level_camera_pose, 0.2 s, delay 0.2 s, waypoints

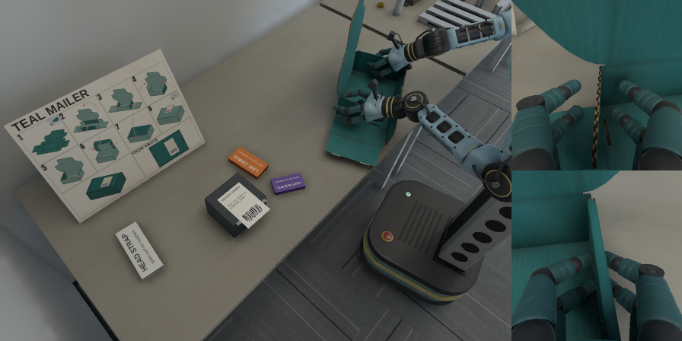R 400 827 1031, -64 68 35, 48 0 88, 3, tips 19 -9 127, 19 10 128, -19 12 129, -19 -6 126. L 264 808 816, -78 44 45, 52 4 86, 42, tips 19 32 131, 19 -26 131, -19 -26 131, -19 26 131. Base. Camera 1619, -1 81 58, 100 1 0
R600707508436568535548500588003t500500500i500500500m500500500r500500500 L566702454422544545552504586042t500500500i500500500m500500500r500500500 B500500500

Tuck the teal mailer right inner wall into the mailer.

R600707508436568535548500588000t500512494i500474484m500471482r500521487 L570686452422544545551504586037t500494501m500499500
